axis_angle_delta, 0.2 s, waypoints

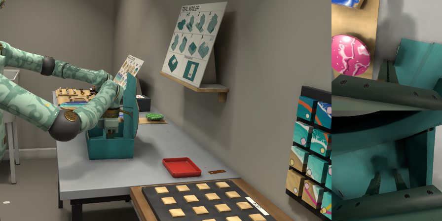R 513 -51 20, 0 -1 -100, -6 -100 1, 34. L 531 284 13, 0 1 -100, -6 -100 -1, 2. Base. Camera 293 -1300 468, 32 92 -23, 95 -31 7

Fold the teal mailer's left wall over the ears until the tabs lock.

right position: 0.1 0.0 0.4; rotation: 0.84 -0.51 0.20 0.2
left position: 0.1 0.0 0.0; gripper: 0.5
base: 0.0 0.0 0.0
